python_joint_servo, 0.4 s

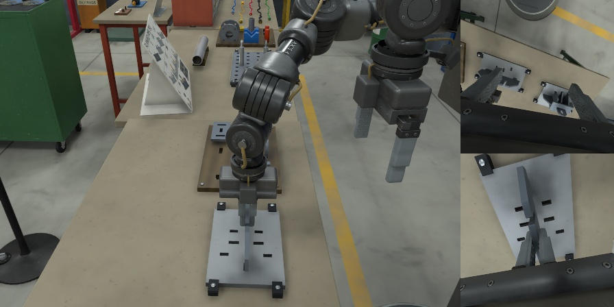R joints 91 -9 -115 56 -69 15 75, 592 -4 921, 0 0 -100, -99 13 0, 8. L joints 143 15 -129 123 -45 32 -167, 423 141 1172, 0 0 -100, 0 100 0, 110. Torso joints 797. Camera 684 610 1482, -8 -84 -54, -100 9 0
right.servo_j([1.593, -0.150, -2.015, 0.976, -1.200, 0.265, 1.305])
right.gripper.move(0.008)
left.servo_j([2.499, 0.267, -2.243, 2.147, -0.790, 0.564, -2.914])
left.gripper.move(0.110)
torso.move(0.797)

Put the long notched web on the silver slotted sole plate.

right.servo_j([1.591, -0.150, -2.015, 0.977, -1.200, 0.262, 1.306])
right.gripper.move(0.000)
left.servo_j([2.500, 0.268, -2.243, 2.150, -0.790, 0.563, -2.912])
